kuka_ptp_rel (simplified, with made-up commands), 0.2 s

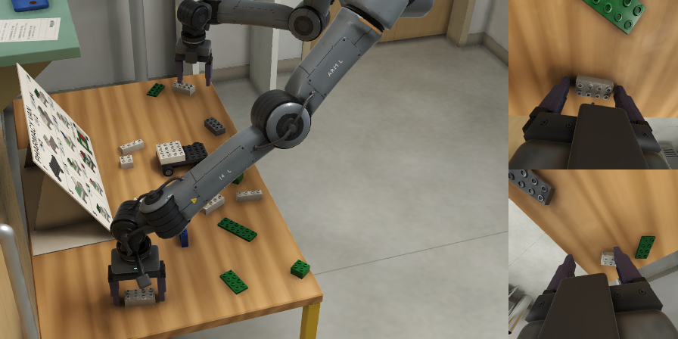R joints 5 -2 28 88 -69 -94 -36, 406 -329 79, 0 0 -100, 98 -22 0, 73. L joints 37 21 3 26 -33 -62 -73, 547 449 19, 0 0 -100, -100 -5 0, 85. Torso joints 518. Base. Camera 436 1504 1183, -9 -78 -62, -100 9 3

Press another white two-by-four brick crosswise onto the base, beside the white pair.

L: GRIP(50.0)
